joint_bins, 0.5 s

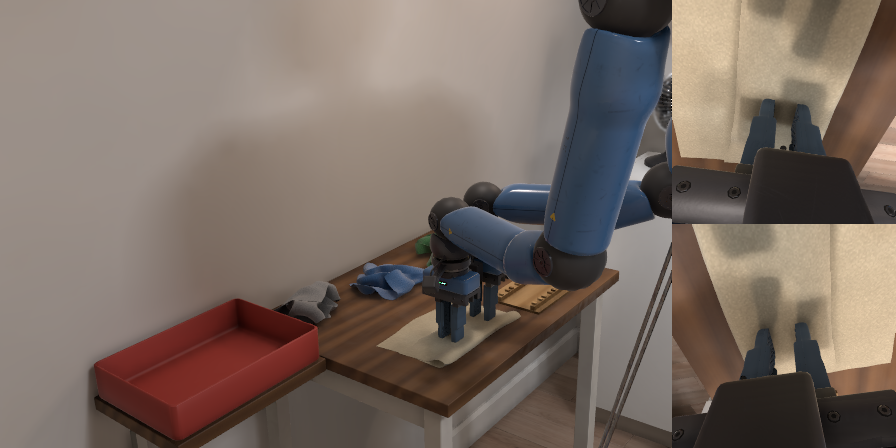R joints -24 9 80 0 -89 -69, 454 -46 26, 0 0 -100, 100 5 0, 21. L joints -23 7 83 0 -90 -65, 450 62 25, 0 0 -100, -100 -4 0, 18. Torso joints 738. Base. Camera -336 1121 702, 67 -66 -33, -71 -70 -5

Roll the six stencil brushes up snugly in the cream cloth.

129 131 125 128 128 127 58 129 130 125 128 129 127 50 128 128 128 128
